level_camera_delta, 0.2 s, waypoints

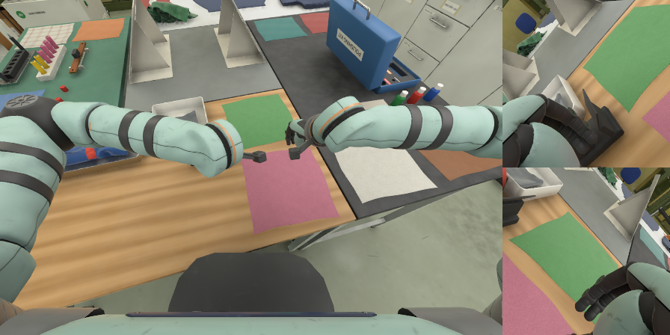R 112 406 307, -1 100 0, -26 0 96, 25, tips 12 21 105, 17 58 105, 3 59 105. L -73 410 271, -1 100 -1, 26 0 -97, 26, tips 13 -20 104, 18 -59 105, 3 -59 105. Base. Head 0 52. Camera 1350, 0 86 51, 100 0 0

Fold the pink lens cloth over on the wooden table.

R499500500500500500501t500500500i500501501m500500500 L499500500500500500501t500500500i500500500m500500500 B489458475
